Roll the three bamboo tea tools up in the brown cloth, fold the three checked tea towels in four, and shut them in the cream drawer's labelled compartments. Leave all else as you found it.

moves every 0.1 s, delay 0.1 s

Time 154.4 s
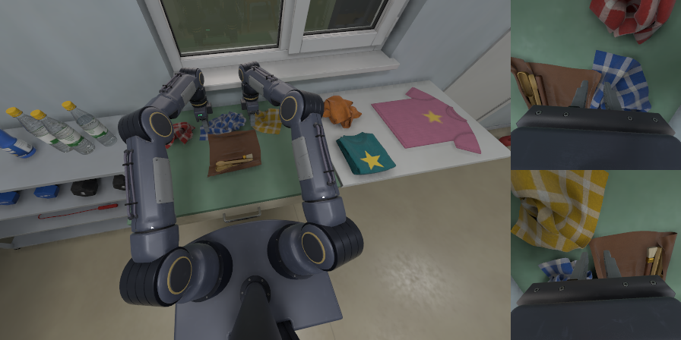C560 R495651404502599489518489402028e530578342 L442651394502599489482511598028e434577324 E490560

R505495480502500500500 L501495480502500500500
R506495473502500500508 L502496473502500501508
R508496467502500500500 L503496465502500501500
R509496461502500501500 L505496459502500500500
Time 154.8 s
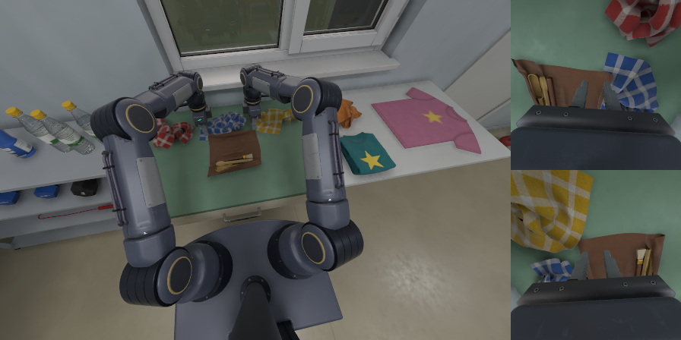C560 R497649395502600493518492402034e535567338 L443649385501600493482507598033e430566317 E490560

R510496457502500501500 L505496456502500500500
R511497453502500500500 L505497452502500500500
R511498451502500500500 L505497451502500500500
R511498452 L505497451
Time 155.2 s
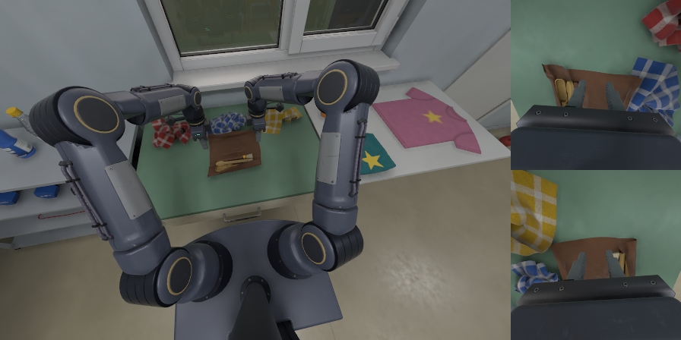C560 R502648377501600496518496402036e544552327 L445648366501600496482504598036e426551305 E490560

R511497455501500500500 L505498453501500501500
R510498456502500500500 L505498455
R509498460 L505498460501500500500
R507498467 L504499467501500500500
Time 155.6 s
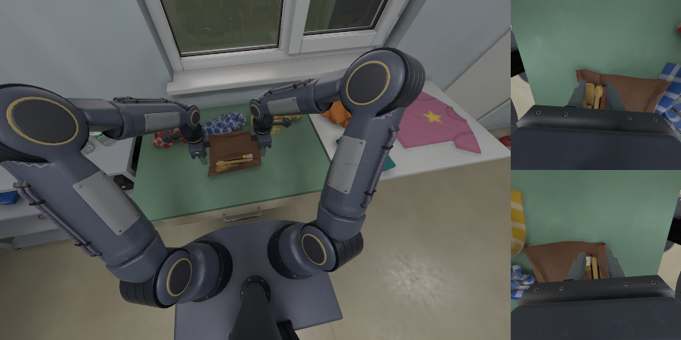C560 R506647358501600499518499402036e550542316 L447647347500600499482501598036e424541291 E490560

R506499475500500501500 L503499474501500500500
R504499483501500501500 L502499482
R502499491 L501499491
hold
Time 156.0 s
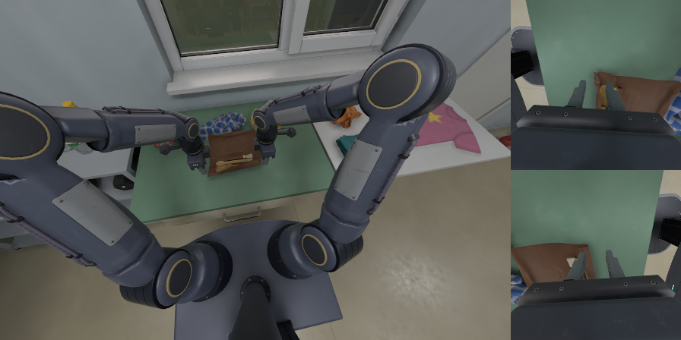C560 R508647349500600501518501402036e554538309 L448647337500600500482500598036e423537284 E490560

hold
hold
hold
R495501502500500500510 L503501503500500500515
